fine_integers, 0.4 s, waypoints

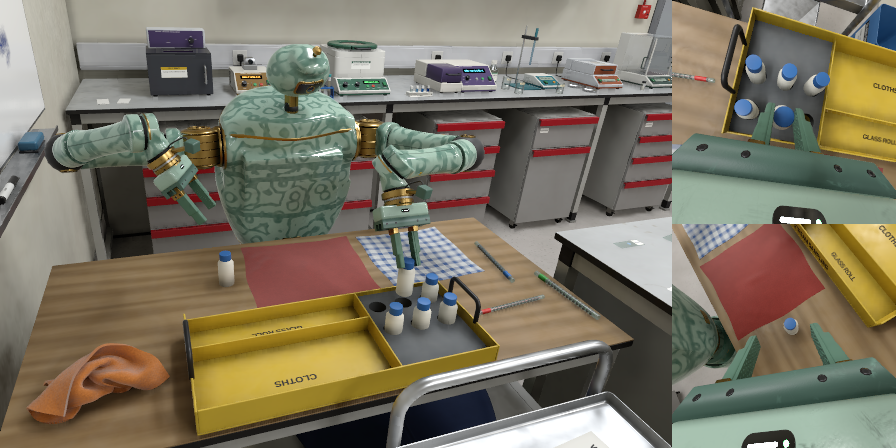R 396 -261 985, 19 54 -82, 94 -35 -1, 71. L 634 133 932, 56 0 -83, 1 -100 1, 26. Base. Camera 1433 -330 1462, -84 31 -44, 32 95 5
39637,-26052,98511,-22220,-15412,-6932,7107,63381,13255,93209,29996,153,9235,2595,0,0,0

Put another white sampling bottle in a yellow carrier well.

39619,-26039,98529,-22216,-15415,-6935,7107,64031,13291,91317,30044,119,9318,2296,-4,2,1
